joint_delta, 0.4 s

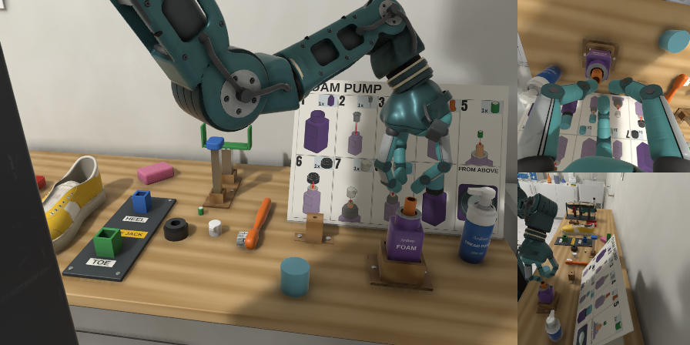R joints 41 25 83 -37 -90 -118, 385 -354 174, 0 -1 -100, 32 95 -1, 18, tips 0 -18 151, 14 8 150, -15 8 150. Torso joints 840. Base. Camera -249 -270 482, 88 21 -44, 23 -97 -1

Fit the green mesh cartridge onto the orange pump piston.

R390402645516486471489t500507497i491495496m509495496 B500500500
